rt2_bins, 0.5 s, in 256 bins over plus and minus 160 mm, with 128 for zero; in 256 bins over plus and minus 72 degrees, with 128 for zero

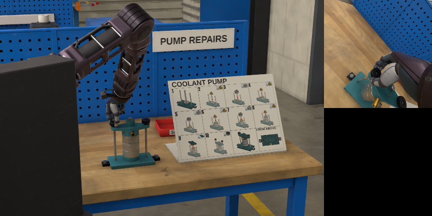R 248 -548 155, 0 0 -100, 94 -34 0, 22, tips 12 21 104, 21 56 105, 5 57 105, -8 34 53, -17 33 48. Base. Camera -1015 493 712, 67 -68 -30, -71 -70 0

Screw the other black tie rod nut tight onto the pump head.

0 130 127 128 128 128 22 233 129 127 129 127 129 129 128 127 128 128 128 126 128 128 126 128 128 128
